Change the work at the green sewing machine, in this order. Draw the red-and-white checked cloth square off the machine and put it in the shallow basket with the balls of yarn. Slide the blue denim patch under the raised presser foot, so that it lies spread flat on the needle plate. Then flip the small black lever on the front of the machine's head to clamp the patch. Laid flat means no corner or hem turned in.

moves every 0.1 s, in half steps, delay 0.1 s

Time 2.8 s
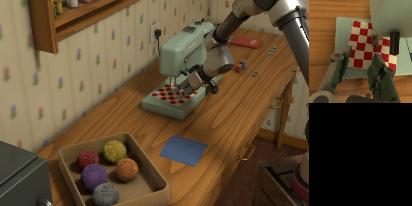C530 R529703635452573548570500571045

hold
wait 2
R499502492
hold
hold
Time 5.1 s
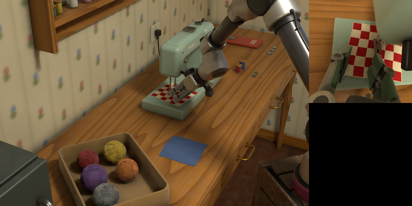C530 R525708638451573548570500572045

R496508499
R497510498
R498510496
R501510496
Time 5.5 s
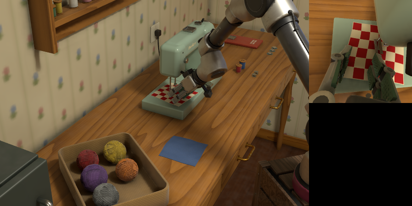C530 R524709638451573547570500572045

R501510496
R501502496
hold
hold
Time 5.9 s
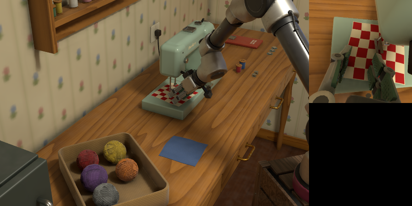C530 R524710638451573548570500572045

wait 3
R501504496500500500489
R502506494500500500490
R502506494500500500490
R502506494
hold
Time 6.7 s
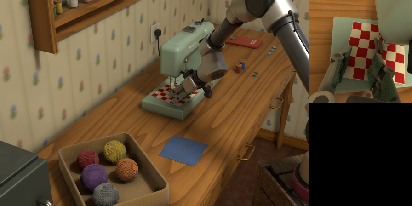C530 R524710638451573548570500572043

R499506494500500500490
R499506494500500500490
R499508494500500500490
R499508494500500500490
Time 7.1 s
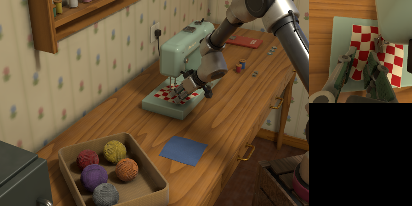C530 R525710638451573548570500572023

R499508494500500500490
R499508494500500500492
R500508493500500500494
hold
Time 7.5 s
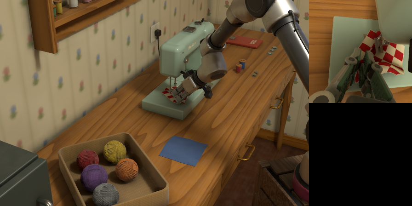C530 R524710638451573548570500572005

hold
R501506496
hold
hold
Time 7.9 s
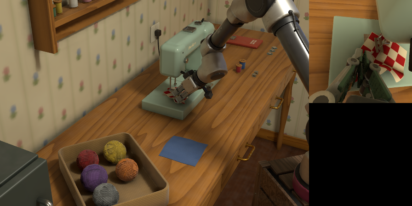C530 R525710638451573548570500572003

hold
R516502479
R533496462
R547484450500498500500
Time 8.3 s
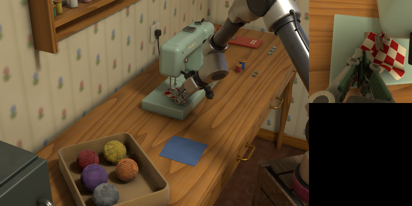C530 R528709635452573548570500571002

R552474444500496500500
R557460438500494503500
R559446434500490503500
R554436428500488503500
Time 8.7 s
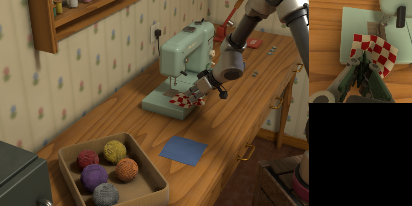C530 R540701623449572546567500574002

R542432424500486503500
R517434418500482503500
R492436411499480504500
R467442408501480506500
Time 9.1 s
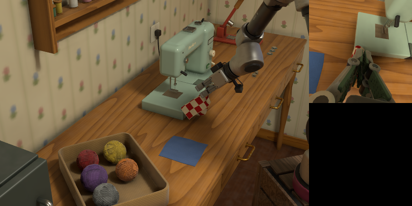C530 R544687607442570540558501581002

R451446408502478504500
R443450410502478504500
R442450411501478506500
R442450411499478504500
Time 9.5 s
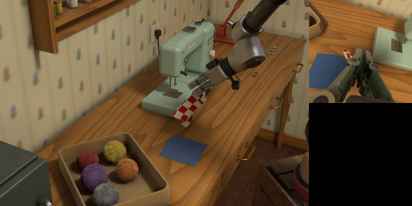C530 R534676588434568533546502589002

R443448410499478504500
R441448408501478506500
R443450410501478506500
R441456408501476506500
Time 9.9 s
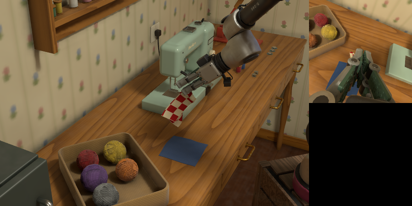C530 R523665570428566523532502595002

R440460407501476506500
R438468403501476506500
R437474400501476506500
R437484400501476506500
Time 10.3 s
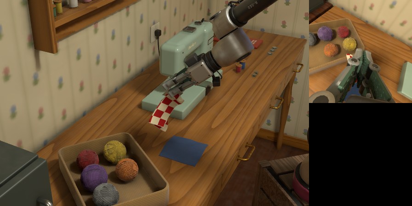C530 R510658551423563511516502599002

R435492401501476506500
R435498401502476507500
R436502399502476507500
R439502399501474506500
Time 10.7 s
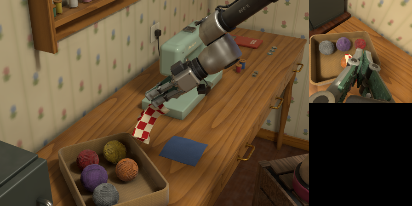C530 R497657531420560500500501600002

R439506402500474507500
R443524410501478506500
R451544423501482506500
R466566445499486504500
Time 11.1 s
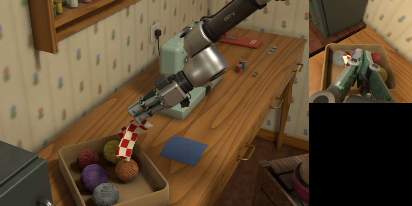C530 R487660515419557489486500599002

R483582470
R494592488499496502500
R498596496
R500594497
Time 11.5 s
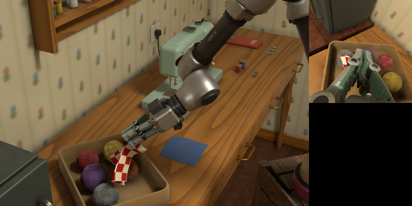C530 R483680509419556485482500598002

R501592498
R500578497
R500560497
R502534497
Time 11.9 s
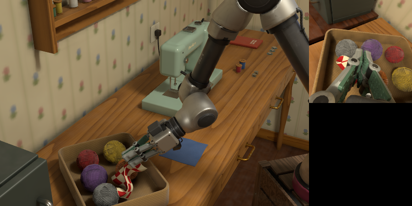C530 R483696509418556484481500598002

R501514498
hold
hold
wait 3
R498500496501500498540
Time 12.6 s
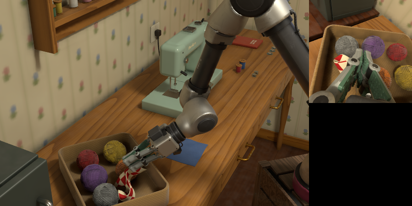C530 R484697510418556484481500598002

R498498496501500498540
R500496497500500500540
R502496501500500500540
R512488511500504497524
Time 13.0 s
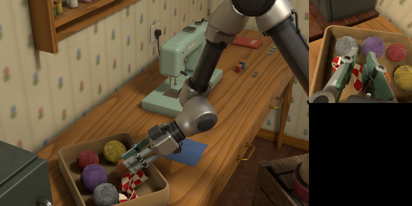C530 R484696510419556484481500598031

R525478526500510493500
R542470544498516489500
R556472559499522484500
R564482571499526482500
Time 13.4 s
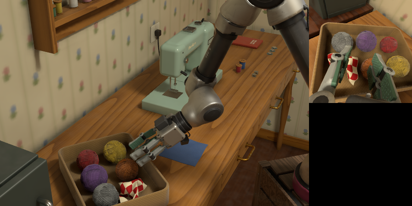C530 R492690519422562492492502600044

R569492577498528479500
R571502581497530478500
R571506581497530478500
R573512580500530477500
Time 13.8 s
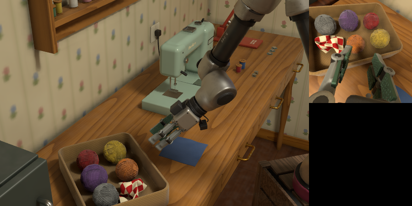C530 R507690536431572505512505599044

R573516580500530477500
R572526577498530479500
R567540573500528480500
R564560565500522483500
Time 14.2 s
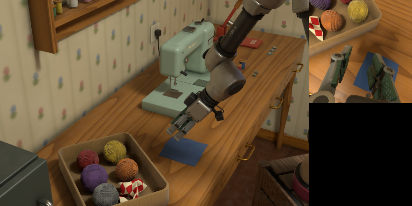C530 R522695552444581516532503595044

R558576556501518486500
R549582544500514487500
R539578534500512490500
R531566526501508496500
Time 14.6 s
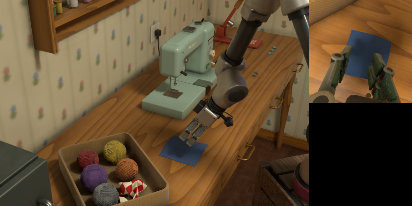C530 R533711563454586521542501591044

R524550518501506496500
R514528508
hold
hold
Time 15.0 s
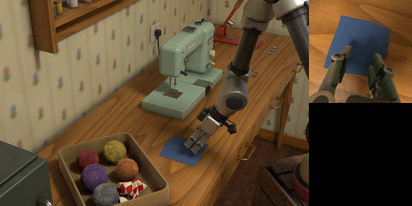C530 R536717566456587522545500589044

R498502496
R498504496
R498506496502498501500
R497510498502494501500
R497512498500492500500
